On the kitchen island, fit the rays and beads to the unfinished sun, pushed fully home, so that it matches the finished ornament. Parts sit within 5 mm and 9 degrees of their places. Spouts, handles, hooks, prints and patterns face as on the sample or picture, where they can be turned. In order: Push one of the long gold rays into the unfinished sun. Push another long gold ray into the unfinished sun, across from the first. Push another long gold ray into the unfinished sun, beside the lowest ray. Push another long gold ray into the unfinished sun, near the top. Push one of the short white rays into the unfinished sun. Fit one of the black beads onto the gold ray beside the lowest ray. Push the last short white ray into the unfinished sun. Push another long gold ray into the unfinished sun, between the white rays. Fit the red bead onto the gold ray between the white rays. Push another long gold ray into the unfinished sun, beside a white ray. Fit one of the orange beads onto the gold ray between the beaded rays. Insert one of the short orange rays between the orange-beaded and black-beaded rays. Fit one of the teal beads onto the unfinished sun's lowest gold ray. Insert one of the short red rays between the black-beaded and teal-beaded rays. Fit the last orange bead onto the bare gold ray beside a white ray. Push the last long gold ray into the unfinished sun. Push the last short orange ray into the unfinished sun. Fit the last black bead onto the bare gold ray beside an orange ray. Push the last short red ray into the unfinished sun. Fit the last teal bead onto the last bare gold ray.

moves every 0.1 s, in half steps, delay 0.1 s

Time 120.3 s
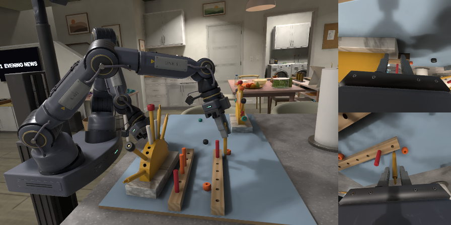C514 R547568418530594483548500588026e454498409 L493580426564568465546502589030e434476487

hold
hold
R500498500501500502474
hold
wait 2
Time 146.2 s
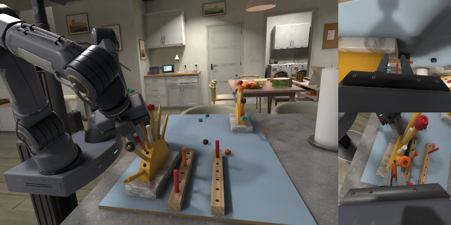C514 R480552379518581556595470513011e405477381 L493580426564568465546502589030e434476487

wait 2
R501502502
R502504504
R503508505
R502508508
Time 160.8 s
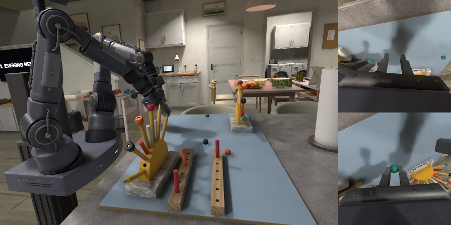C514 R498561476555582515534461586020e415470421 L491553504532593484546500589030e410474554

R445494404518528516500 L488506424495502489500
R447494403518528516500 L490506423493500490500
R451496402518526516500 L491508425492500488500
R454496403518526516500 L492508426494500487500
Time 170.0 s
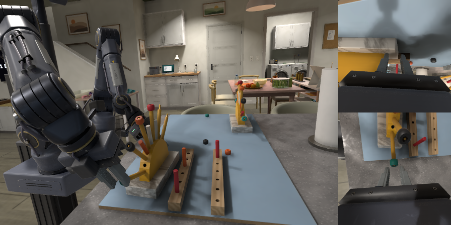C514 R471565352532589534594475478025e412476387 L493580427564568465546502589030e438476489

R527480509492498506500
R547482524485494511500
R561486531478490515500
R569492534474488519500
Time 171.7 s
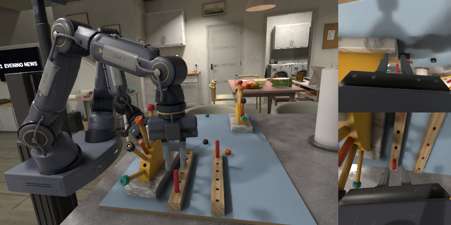C514 R502567368500600497600500501025e437482405 L493580427564568465546502589030e438476489

R498526501505500502500
R498534501
R500534500502500499500
R499526503502500499500
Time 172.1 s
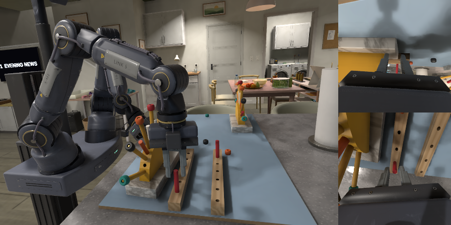C514 R502572368500600499600500501025e439484404 L493580427564568465546502589030e438476489

R498516501
hold
hold
hold
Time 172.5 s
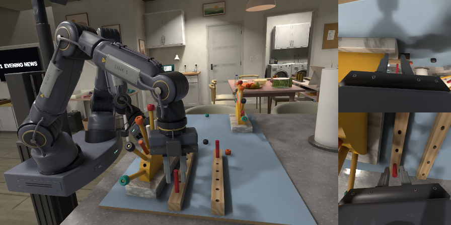C514 R502576368500600500600500501025e440485404 L493580427564568465546502589030e438476489

hold
R500500500
R499500498
R499500498
hold
hold
R500500500500500500475
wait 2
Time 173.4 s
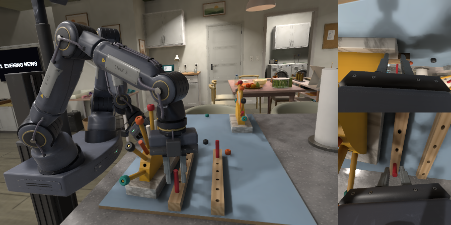C514 R502576367500600500600500501025e440485403 L493580427564568465546502589030e438476489

hold
hold
hold
R498496501
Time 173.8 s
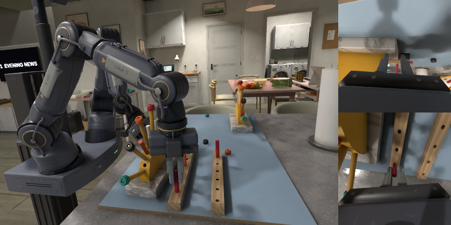C514 R502576367500600500600500501011e440485403 L493580427564568465546502589030e438476489

R498482501
R498466501
R496458502504500498500
R493456503509498496500
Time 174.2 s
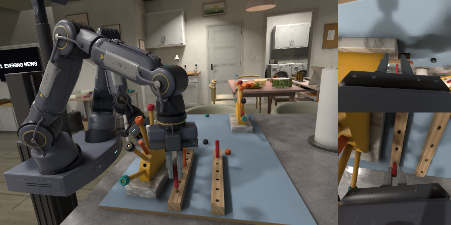C514 R502571367500600500600500501011e439484404 L493580427564568465546502589030e438476489

R485464505518496491500
R478476504526496490500
R471482500532494487500
R471486499533494486500
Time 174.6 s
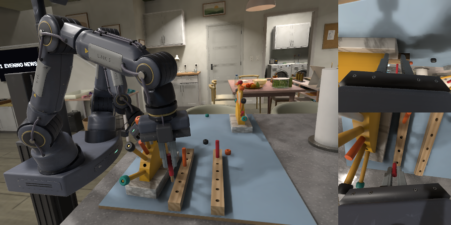C514 R498564368506599515600493503011e433481399 L493580427564568465546502589030e438476489

R470488497532494487500
R469490495532494487500
R469490495533492486500
R469492495532492485500
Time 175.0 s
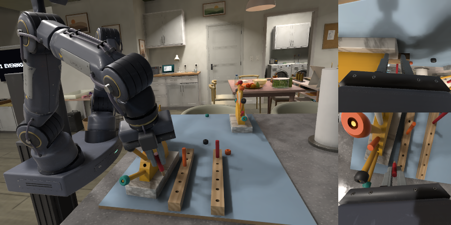C514 R492562367515591539598482505011e426480390 L493580427564568465546502589030e438476489

R469494495532494485500
R469494495533494486500e498514468
R469496495533494486500
R467500496533494486500
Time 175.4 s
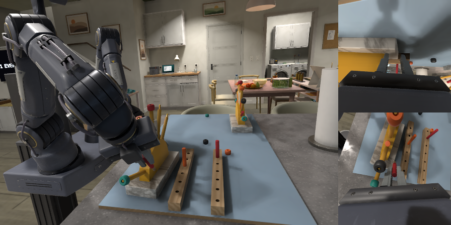C514 R485560366522577560595470504011e423482383 L493580427564568465546502589030e438476489

R468502498533494486500
R468504502532492487500
R475508508526494490500
R481512516521496492500
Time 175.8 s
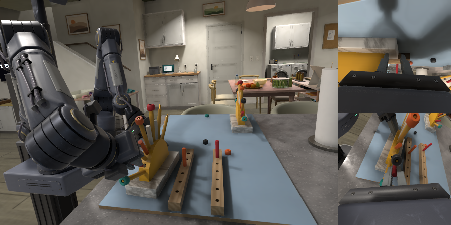C514 R478561365526558577591459500011e423487375 L493580427564568466546502589030e438476489

R492514521511498495500
R501514521
R505508515
hold
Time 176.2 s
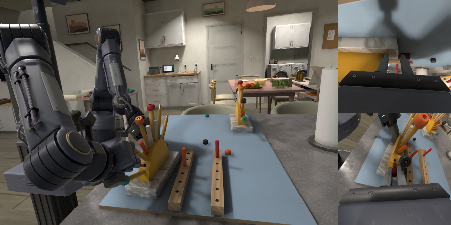C514 R477564369527551582590456498011e423489373 L493580427564568466546502589030e438476489

hold
hold
R501500502500498500500
R503502505503498501500
R502504508503498501500
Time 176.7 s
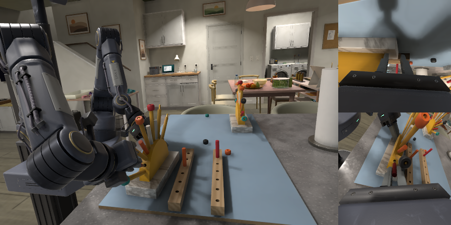C514 R477564370526551582590457498011e423489373 L493580427564568466546502589030e438476489

R502504510
R503504512
R503504512
R502506510
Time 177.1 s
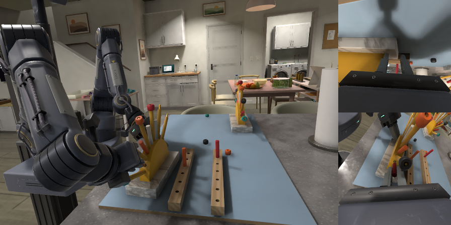C514 R478565371525550583590457498011e424490373 L493580427564568466546502589030e438476489

R504506513
R504510518
R506512522
R507514523
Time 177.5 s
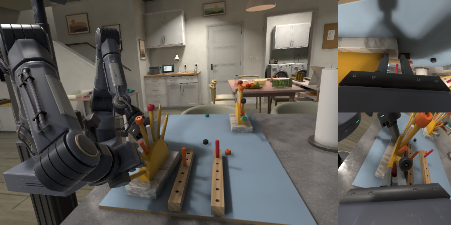C514 R478565372526550582590457498011e424489373 L493580426564568466546502589029e438476489

R508516527
R510518531
R510520535
R510520535
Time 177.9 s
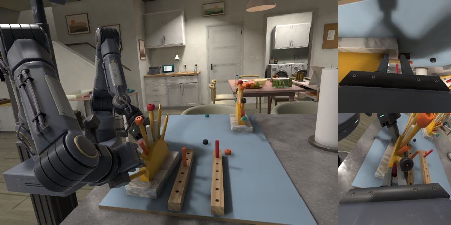C514 R478566372527550582590456498011e424489373 L493580427565568466545501589029e438476489

R510518535
R512518534
R510518535
R510518535
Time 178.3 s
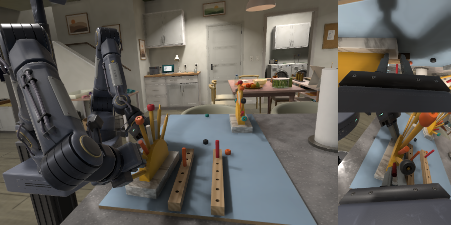C514 R479567374526550582590456498011e424489374 L493580427565568466545502589029e438476489

R512516534
R511516532
R512516534
R511518537
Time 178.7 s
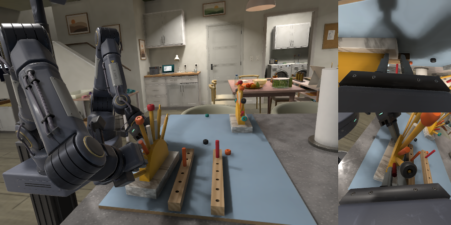C514 R479568376526550582590456498011e425489374 L493580427565568466545502589029e438476489

R504500503500500500500
R502500504
hold
hold
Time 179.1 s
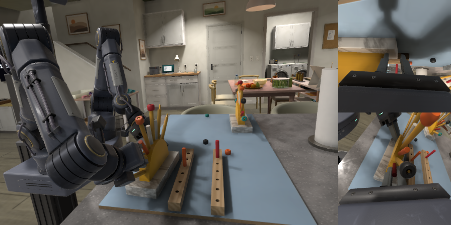C514 R479568376526551582590457498011e425489374 L493580427564568466546502589030e438476489

hold
hold
R500496500500498500500
R498494496
R497492495
